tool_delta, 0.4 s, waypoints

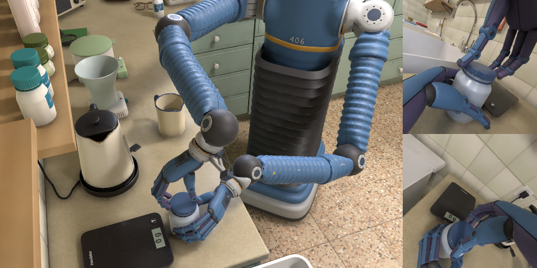R -61 787 612, 2 100 -5, -99 2 -14, 65, tips 15 1 143, 23 81 142, 6 82 142, -10 77 137. L -80 868 626, -93 34 -11, -8 10 99, 80, tips 14 2 144, 23 -93 142, 6 -94 142, -11 -97 137. Camera 1724, -1 67 74, 100 2 0

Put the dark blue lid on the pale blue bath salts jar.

R501499501496499548498t500500499i500500499m500500499r500501500 L500500498500500500485t504457501i498535495m500521496r500507500
